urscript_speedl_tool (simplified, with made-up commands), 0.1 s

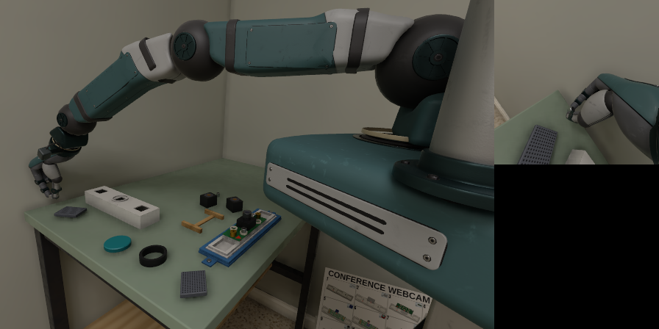R -500 290 620, 2 100 7, -96 0 27, 1, tips 15 35 124, 16 57 126, 7 44 63. Base. Camera 1133, 2 26 96, 100 -8 0

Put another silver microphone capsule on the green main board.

speedl(in_tool([-0.007, 0.003, -0.133, 0.00, 0.00, 0.00]), a=5)
rq_move(255)
set_thumb([0.000, 0.000, 0.000])
set_index([0.000, 0.000, 0.000])
set_middle([0.000, 0.000, 0.000])
set_base([0.000, 0.000, 0.00])
